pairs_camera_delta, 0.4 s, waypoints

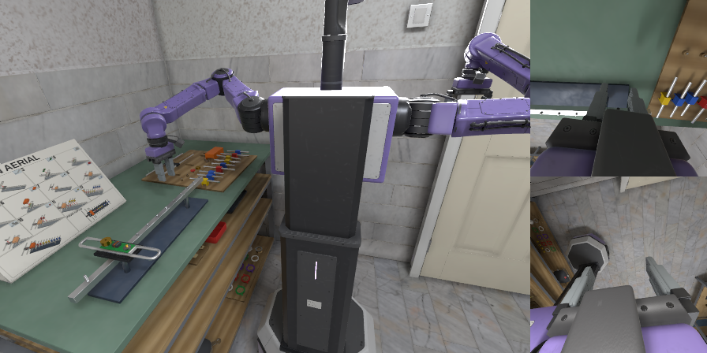R 697 -217 895, 6 89 45, 96 8 -28, 94. L -377 -5 968, 5 89 45, 41 -43 81, 39. Base. Camera 1315, -5 -89 -45

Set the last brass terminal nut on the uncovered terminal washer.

R: position x=+0 y=+0 z=+0 rotation rx=+0.0 ry=-0.1 rz=+0.1 | L: position x=+23 y=-58 z=+179 rotation rx=-1.2 ry=-31.3 rz=-15.7 | base forward=+0 left=+0 turn_left=+0.0
